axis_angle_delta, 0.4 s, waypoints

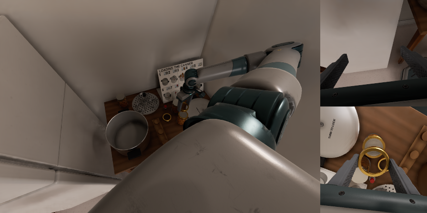R 315 -483 964, -1 0 -100, 12 99 0, 72. L 315 373 920, 61 -27 -75, -40 -92 0, 128. Base. Head -44 56. Camera 102 -52 1634, 40 -39 -83, -70 -71 0

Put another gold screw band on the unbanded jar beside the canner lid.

right position: 5.8 -4.9 0.3; rotation: 0.00 -0.01 1.00 48.0; gripper: 6.2
left position: 0.0 0.0 0.0; rotation: -0.95 0.29 -0.11 0.1
base: 0.1 0.0 0.0
